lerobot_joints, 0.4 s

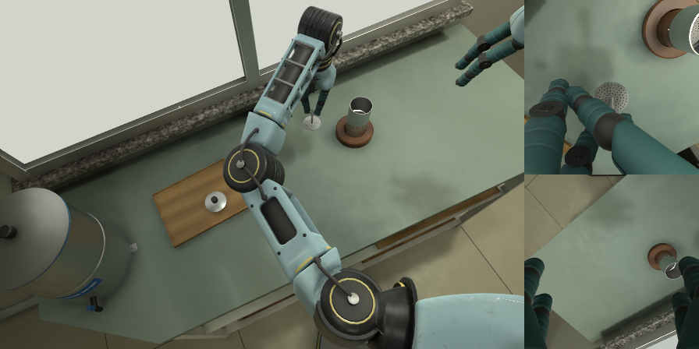R joints 131 -12 -101 32 129 -113 -42, 475 38 421, 0 0 -100, 0 100 0, 112, tips 19 -66 131, 19 66 131, -19 66 131, -19 -66 131. L joints 83 49 -63 72 -102 109 -75, 552 354 195, -1 0 -100, -9 -100 0, 1, tips 19 -30 122, 19 -47 139, -19 -14 140, -19 13 140. Torso joints 651. Base. Camera 22 300 864, 41 19 -89, 22 -97 -10
{"right_j1.pos": 130.8, "right_j2.pos": -12.1, "right_j3.pos": -101.2, "right_j4.pos": 31.7, "right_j5.pos": 128.6, "right_j6.pos": -113.2, "right_j7.pos": -42.0, "right_grip.pos": 100, "right_thumb_x.pos": 18.6, "right_thumb_y.pos": -65.9, "right_thumb_z.pos": 131.2, "right_index_x.pos": 18.6, "right_index_y.pos": 65.7, "right_index_z.pos": 131.2, "right_middle_x.pos": -18.6, "right_middle_y.pos": 65.7, "right_middle_z.pos": 131.2, "right_ring_x.pos": -18.6, "right_ring_y.pos": -65.7, "right_ring_z.pos": 131.2, "left_j1.pos": 82.6, "left_j2.pos": 48.9, "left_j3.pos": -63.1, "left_j4.pos": 72.2, "left_j5.pos": -101.7, "left_j6.pos": 108.9, "left_j7.pos": -74.7, "left_grip.pos": 1, "left_thumb_x.pos": 18.9, "left_thumb_y.pos": -29.7, "left_thumb_z.pos": 122.4, "left_index_x.pos": 18.6, "left_index_y.pos": -46.5, "left_index_z.pos": 139.3, "left_middle_x.pos": -18.6, "left_middle_y.pos": -13.6, "left_middle_z.pos": 140.3, "left_ring_x.pos": -18.6, "left_ring_y.pos": 12.6, "left_ring_z.pos": 140.2, "t1.pos": 651.4, "forward.pos": 0.0, "left.pos": 0.0, "turn_left.pos": 0.0}

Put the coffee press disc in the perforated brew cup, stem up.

{"right_j1.pos": 130.8, "right_j2.pos": -12.1, "right_j3.pos": -101.1, "right_j4.pos": 31.7, "right_j5.pos": 128.6, "right_j6.pos": -113.2, "right_j7.pos": -41.9, "right_grip.pos": 100, "right_thumb_x.pos": 18.6, "right_thumb_y.pos": -65.8, "right_thumb_z.pos": 131.2, "right_index_x.pos": 18.6, "right_index_y.pos": 65.7, "right_index_z.pos": 131.2, "right_middle_x.pos": -18.6, "right_middle_y.pos": 65.7, "right_middle_z.pos": 131.2, "right_ring_x.pos": -18.6, "right_ring_y.pos": -65.7, "right_ring_z.pos": 131.2, "left_j1.pos": 91.6, "left_j2.pos": 25.6, "left_j3.pos": -68.9, "left_j4.pos": 48.2, "left_j5.pos": -104.1, "left_j6.pos": 106.9, "left_j7.pos": -74.3, "left_grip.pos": 0, "left_thumb_x.pos": 18.9, "left_thumb_y.pos": -35.4, "left_thumb_z.pos": 117.0, "left_index_x.pos": 18.6, "left_index_y.pos": -42.5, "left_index_z.pos": 140.4, "left_middle_x.pos": -18.6, "left_middle_y.pos": -9.5, "left_middle_z.pos": 139.6, "left_ring_x.pos": -18.6, "left_ring_y.pos": 9.3, "left_ring_z.pos": 139.9, "t1.pos": 651.4, "forward.pos": 0.0, "left.pos": -0.1, "turn_left.pos": 0.0}
